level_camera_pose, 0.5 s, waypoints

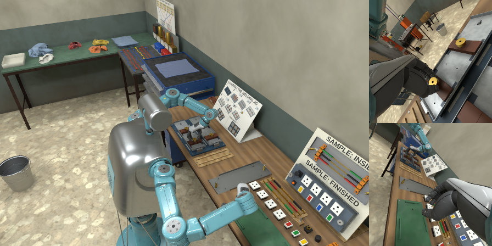R 220 1007 821, 6 97 25, 20 -26 94, 22, tips 15 29 124, 22 65 125, 4 65 125. L 28 1134 1432, 0 100 -1, 100 0 7, 18, tips 15 -30 124, 24 -62 126, 7 -63 125. Base. Camera 1198, -2 57 82, 100 4 0
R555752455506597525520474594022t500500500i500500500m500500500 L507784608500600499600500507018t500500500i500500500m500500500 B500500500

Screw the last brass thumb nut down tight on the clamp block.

L507784608500600500580500440003t503468486i497518493m498514494
